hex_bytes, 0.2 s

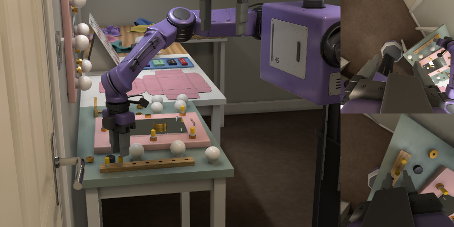R -161 600 1501, 0 100 0, -71 0 71, 31. L 122 208 1298, 0 100 0, -73 0 68, 94. Base. Camera 662, -1 31 95, 100 2 0

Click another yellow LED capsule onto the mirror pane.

7FE80A8A6800800800AA9800800800800800800000800800800
